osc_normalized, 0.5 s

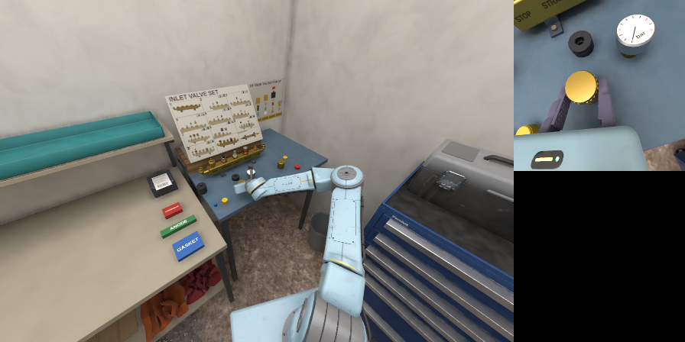R 680 71 853, 82 16 -55, 19 -98 0, 41. Head -13 38. Camera 24 165 1460, 76 -18 -62, -23 -97 0

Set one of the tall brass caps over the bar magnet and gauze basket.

[0.415, 0.172, 0.352, -0.005, 0.004, 0.061, 0.97, 0.000, 0.000]
